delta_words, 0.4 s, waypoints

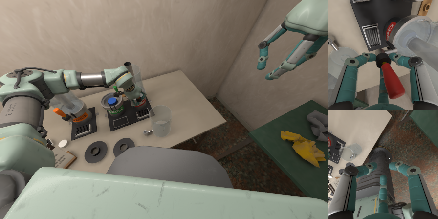R 286 174 256, 0 100 0, 50 0 -87, 32, tips 0 -24 147, 21 12 146, -21 12 146. L -162 521 460, 8 95 32, -72 -17 68, 33, tips 0 24 146, 20 -16 146, -21 -11 147. Base. Camera 1526, 0 81 59, 100 0 0

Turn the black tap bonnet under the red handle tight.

R left 1 tipaway 0 close 1i500500500m501501499 L away 1 ccw 43 open 6t500503500i503499500m498499500 B500500500
